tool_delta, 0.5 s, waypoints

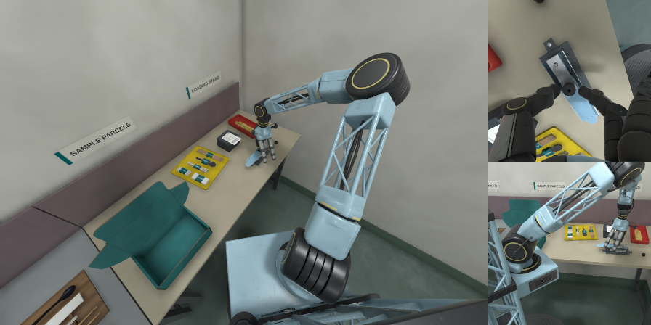R 103 734 732, 0 100 0, 37 0 -93, 33, tips 0 -29 175, 30 123 159, 0 27 178, -30 125 157. Camera 819, 0 77 64, 100 0 0

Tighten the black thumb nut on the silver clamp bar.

R500500502500500481499t500502500i500501499m500499500r500500500
